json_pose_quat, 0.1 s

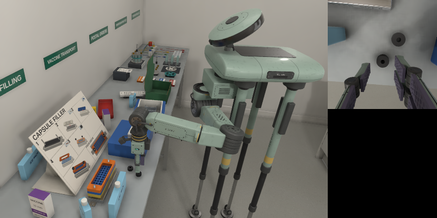R 564 271 62, 0 0 -100, -18 -98 0, 40. Base. Camera 585 1128 820, -12 -87 -48, -99 10 6
{"arm": {"position": [0.564, 0.271, 0.062], "rotation": [0.000, 0.996, -0.091, -0.001], "gripper": 0.040}, "base": [0.000, 0.000, 0.000]}

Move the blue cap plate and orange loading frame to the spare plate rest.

{"arm": {"position": [0.582, 0.277, 0.114], "rotation": [0.000, 0.996, 0.094, 0.000]}}
